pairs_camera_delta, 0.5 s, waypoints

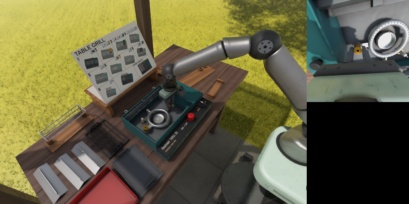R 91 8 919, 7 66 74, -72 55 -43, 25. Base. Camera 775, -7 -66 -75

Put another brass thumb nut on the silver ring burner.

position x=+1 y=+3 z=+2 rotation rx=+4.4 ry=+44.1 rz=+49.4 grip=-25 | base forward=+0 left=+0 turn_left=+0.0
